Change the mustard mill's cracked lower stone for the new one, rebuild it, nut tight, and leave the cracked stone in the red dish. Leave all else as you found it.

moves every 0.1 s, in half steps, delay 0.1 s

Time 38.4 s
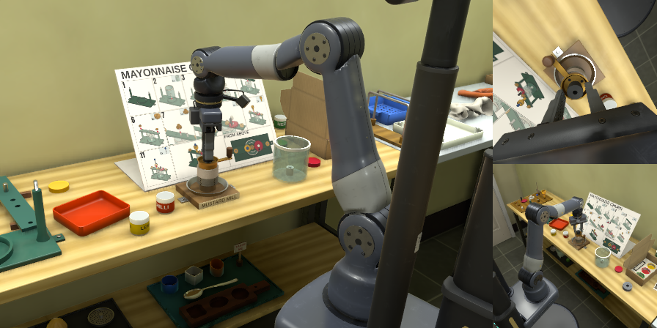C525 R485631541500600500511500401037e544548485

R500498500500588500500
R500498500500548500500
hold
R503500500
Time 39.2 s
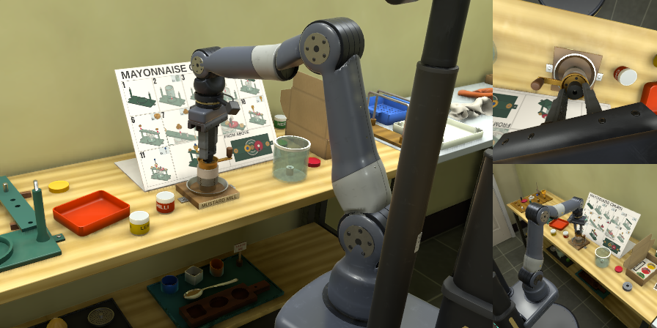C525 R485631541500600500452500412027e544548485

hold
hold
R503498500500480500500
R503498500500436500500
R503498500500404500500
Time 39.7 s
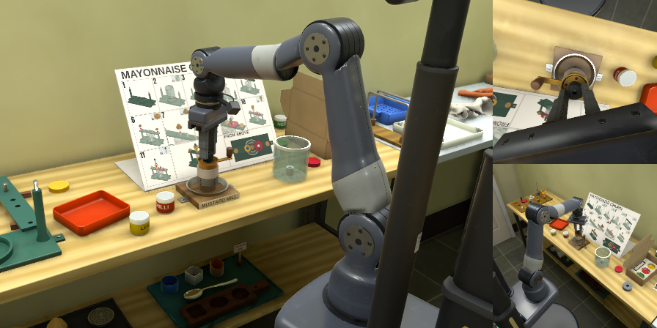C525 R485631541500600500457500410026e544548485

R503498500500394500500
R503498500500388500500
R501496501499390501500
R501496501499392501500
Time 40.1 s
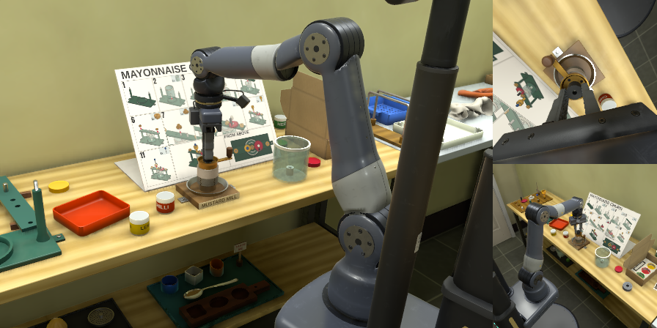C525 R485631540500600500532500405026e544548485

R501496501499390501500
R501496501501388501500
R501496501501392501500
R500496503500390500500
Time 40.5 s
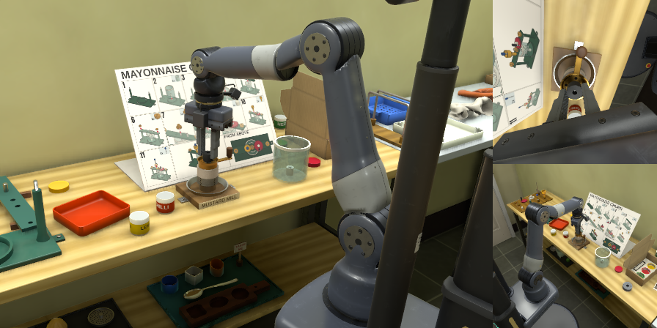C525 R485631540500600500591500458026e544548485

R500498503500390500500
R500498503500390503500
R500498503500392503500
R500498503501390501500
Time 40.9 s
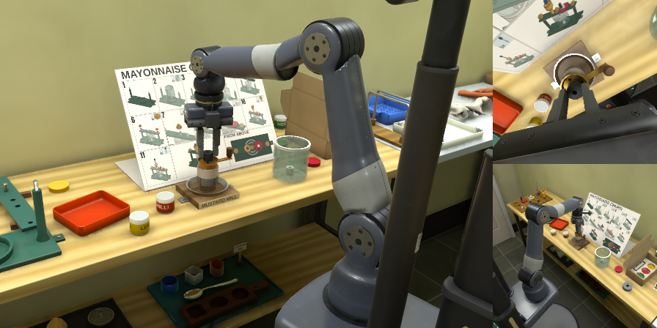C525 R485631540500600499592500538026e544548485

R499498501501390501500
R499498501501390501500
R499498501500390503500
R499496501500390503500
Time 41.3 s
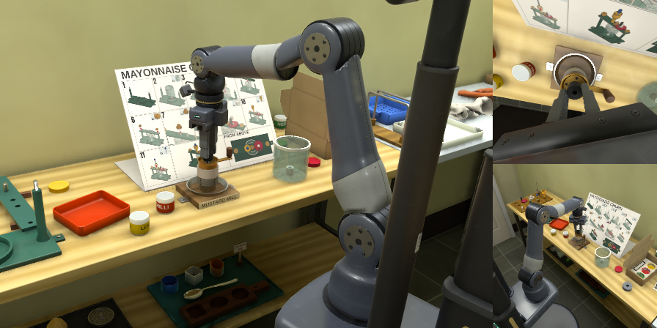C525 R485631541501600500535500594026e544548485

R499496501500392503500
R499498501501390501500
R500498500501390501500
R499498499500392503500
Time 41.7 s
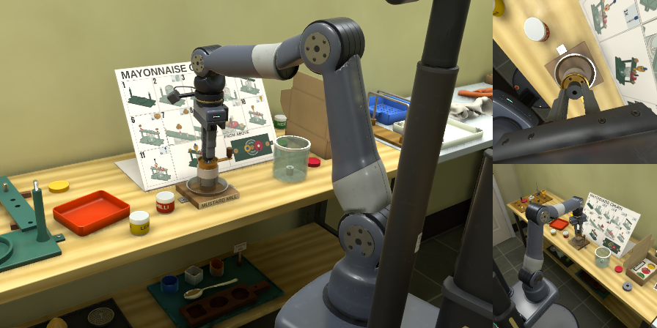C525 R485630541501600500455501589026e544548485

R499498499500390503500
R500498500500390503500
R500498500500390500500
R501500499500390500500
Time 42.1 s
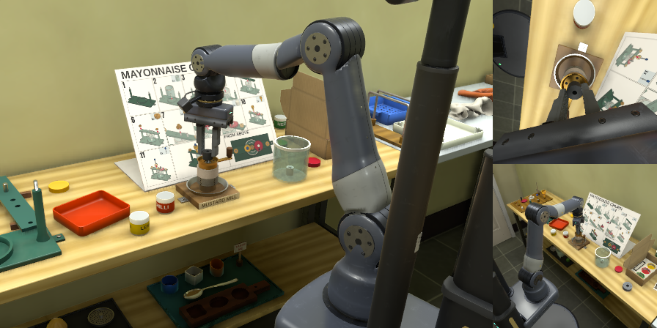C525 R485630541500600500404500528026e544548485

R501500499500390500500
R501498499500412503500
R500498500499456501500
R501498499500488500500
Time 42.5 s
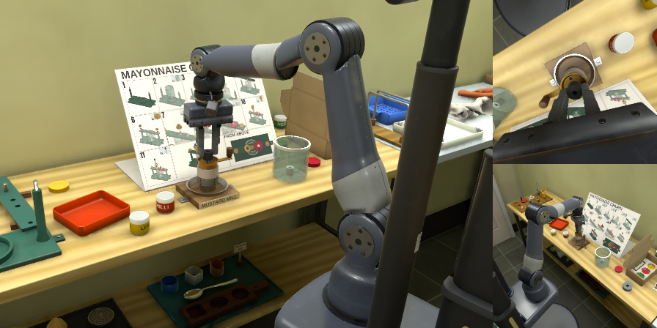C525 R485630541500600500412500453026e544548485

hold
hold
R503486500
R500474500500502500500
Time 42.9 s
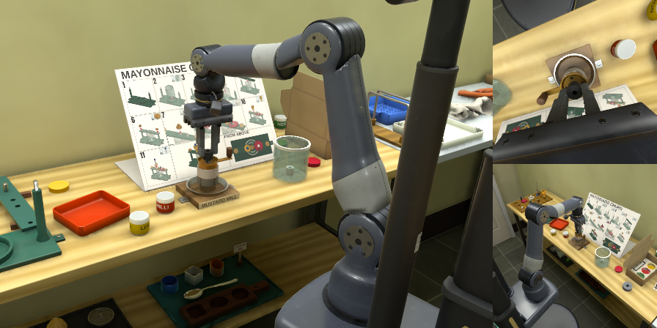C525 R485630541500600500415500448026e544548485

R487474495500510500500
R471482492500518500500
R445500485500532500500
R424516480500548500500
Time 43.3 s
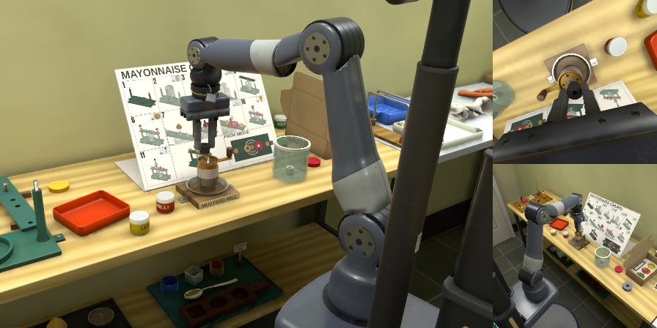C525 R482625540500600500411500454026e543548484

R413532477500556500500
R413542477499558501500
R419554477499558501500
R426560479501558501500
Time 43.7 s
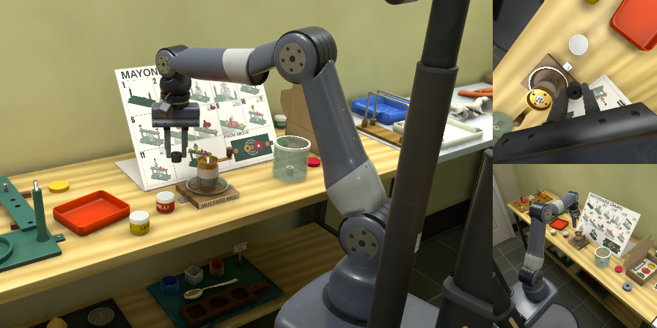C525 R463632535501600500400500492026e531554488

R431564482501556501500
R436564483500554500500
R451554485500544500500
R466540490501530501500
